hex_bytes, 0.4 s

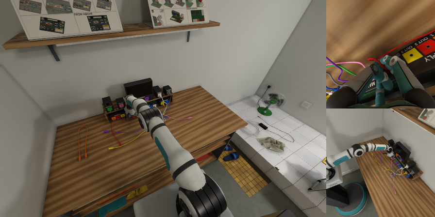R -284 829 802, -14 95 28, -42 -31 85, 27, tips 0 28 100, 9 0 146, 11 15 146, -12 13 147, -8 -1 146. Base. Camera 866, 0 68 73, 100 0 0

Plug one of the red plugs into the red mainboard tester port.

7FB7B87F0800800800EDB80080080082675385F80A7588047F08098107A675D8708067FE800
